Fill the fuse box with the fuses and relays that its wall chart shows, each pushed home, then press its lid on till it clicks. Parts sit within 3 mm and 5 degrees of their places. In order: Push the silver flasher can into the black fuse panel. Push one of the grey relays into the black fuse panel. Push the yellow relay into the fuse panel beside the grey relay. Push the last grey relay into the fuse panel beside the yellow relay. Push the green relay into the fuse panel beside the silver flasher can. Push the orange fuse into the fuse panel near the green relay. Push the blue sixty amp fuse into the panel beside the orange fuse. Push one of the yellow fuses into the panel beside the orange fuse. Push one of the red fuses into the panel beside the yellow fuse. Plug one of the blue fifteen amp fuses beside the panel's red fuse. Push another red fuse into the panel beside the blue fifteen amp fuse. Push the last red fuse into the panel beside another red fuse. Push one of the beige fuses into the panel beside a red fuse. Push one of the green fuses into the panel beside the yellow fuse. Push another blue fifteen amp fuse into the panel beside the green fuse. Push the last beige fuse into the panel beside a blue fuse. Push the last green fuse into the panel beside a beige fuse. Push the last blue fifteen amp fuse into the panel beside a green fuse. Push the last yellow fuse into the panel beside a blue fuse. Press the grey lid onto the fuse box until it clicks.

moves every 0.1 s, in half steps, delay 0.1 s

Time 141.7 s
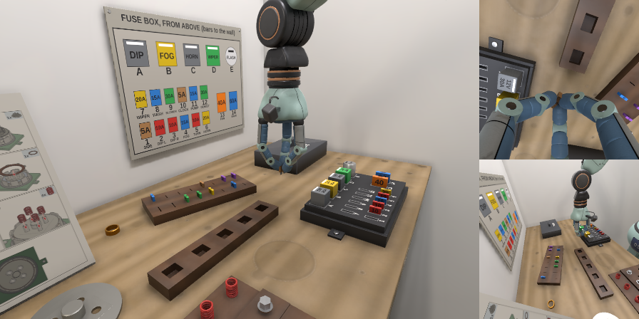C519 R524545371499600500452499588002t500488647i506505645m493505645e561422319

R561500457498566498500
R561504457498566500500
R561506457500566500500
R561506457500566498500
R559510457498566498500
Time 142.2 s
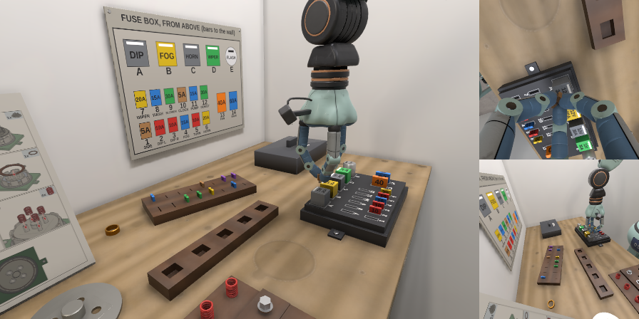C519 R540546359500600500512500599002t500488647i506505645m493505645e569416311

R559516457498566500500
R556520459500562500500
R548526465500552498500
R538532472500542498500
R523532483500526500500
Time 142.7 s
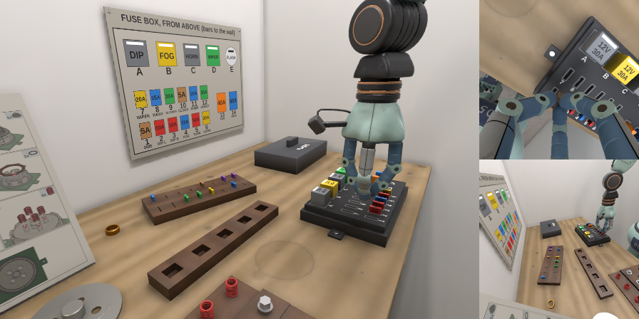C519 R553551349500600500558500581002t500488647i506505645m493505645e573414308

R510526493500510500500
R504516498
hold
hold
hold
R500504500500502500500t500515492i485489489m516489489
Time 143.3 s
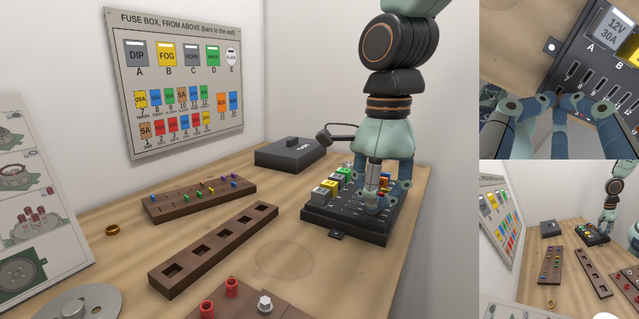C519 R556555348500600500564500577002t500488647i506505645m493505645e571416311

R500508500t500523486i476483479m525484479
R500510500t500525483i473482475m527483475
R500510500t500526483i473483475
R500514502
R500518500t500525484
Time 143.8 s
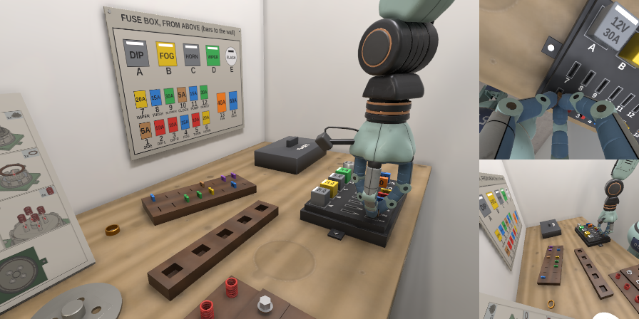C519 R556557348500600500565500576000t500489646i505504645m495504644e570416313

R500522500m526483477
R500524500
R500520500
hold
hold
